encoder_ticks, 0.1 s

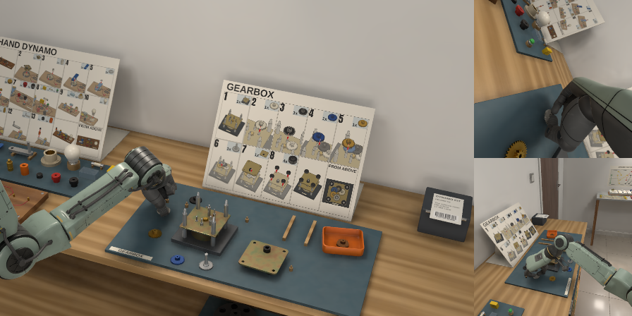R joints 31 6 100 24 -69 -65, 581 -218 886, 18 -30 -94, 90 43 3, 0, tips 22 44 129, 25 67 131, 8 52 82, -13 49 73. Torso joints 735. Camera -777 -712 1944, 83 19 -53, 25 -97 4
2406,2116,3182,2317,1258,1312,0,22,44,129,25,67,131,8,52,82,-13,49,73,735

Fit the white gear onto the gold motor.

2406,2120,3198,2314,1240,1320,0,22,47,127,25,65,129,8,53,80,-13,49,71,735
